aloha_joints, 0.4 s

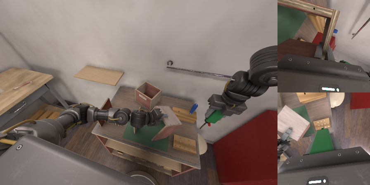R joints 117 33 -118 117 -68 14 -9, 477 -237 375, 0 0 -100, 2 -100 0, 42. L joints 41 28 -79 113 -6 -42 -35, 494 -32 231, 56 -68 -47, 31 -36 88, 11. Torso joints 910. Base. Camera 127 25 806, 66 21 -73, 30 -95 0
[0.724, 0.489, -1.379, 1.981, -0.101, -0.735, -0.607, 0.10, 2.043, 0.572, -2.064, 2.043, -1.189, 0.246, -0.164, 0.38, 0.910, 0.000, 0.000, 0.000]

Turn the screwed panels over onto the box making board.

[0.990, 0.317, -1.354, 1.816, -0.781, -0.725, -0.053, 0.00, 2.045, 0.571, -2.062, 2.047, -1.189, 0.246, -0.159, 0.29, 0.910, 0.000, 0.000, 0.000]
